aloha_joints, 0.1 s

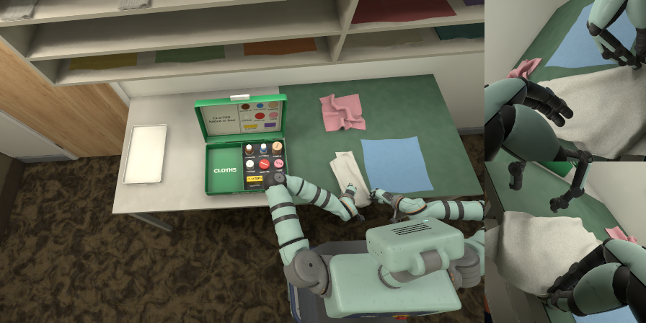R joints 57 80 -76 144 32 -57 88, 382 -158 26, 9 12 -99, 84 53 14, 0, tips 13 33 105, 18 39 105, 6 42 105. L joints 93 36 -93 130 54 -89 125, 393 -41 56, 8 -11 -99, -87 48 -13, 40, tips 12 -13 105, 18 -66 105, 3 -66 105. Torso joints 181. Base. Camera 94 363 1209, 40 5 -92, -3 -100 -7
[1.624, 0.632, -1.615, 2.265, 0.935, -1.553, 2.190, 0.50, 0.012, -0.013, 0.105, 0.018, -0.066, 0.105, 0.003, -0.066, 0.105, 0.994, 1.389, -1.319, 2.515, 0.559, -0.987, 1.527, 0.00, 0.013, 0.033, 0.105, 0.018, 0.039, 0.105, 0.006, 0.042, 0.105, 0.181, 0.000, 0.000, 0.000]

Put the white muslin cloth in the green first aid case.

[1.687, 0.665, -1.603, 2.262, 1.007, -1.489, 2.130, 0.58, 0.013, -0.010, 0.105, 0.018, -0.070, 0.105, 0.003, -0.070, 0.105, 0.994, 1.389, -1.319, 2.515, 0.559, -0.987, 1.528, 0.00, 0.016, 0.065, 0.089, 0.015, 0.021, 0.095, 0.004, 0.033, 0.100, 0.181, 0.000, 0.000, 0.000]
